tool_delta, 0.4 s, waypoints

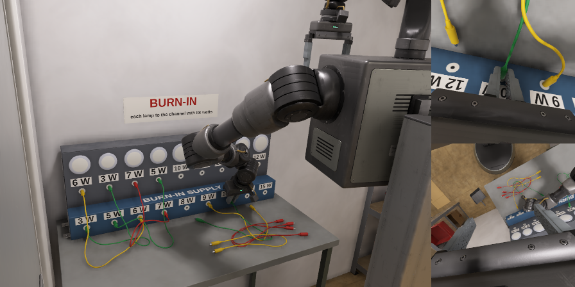R 330 78 1017, 0 100 0, -97 0 -23, 110. L 98 663 1243, -23 87 45, -90 0 -44, 12. Base. Camera 712, 2 32 95, 100 -5 0

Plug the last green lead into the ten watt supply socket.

R500500500 L500500500500500500516 B500500500
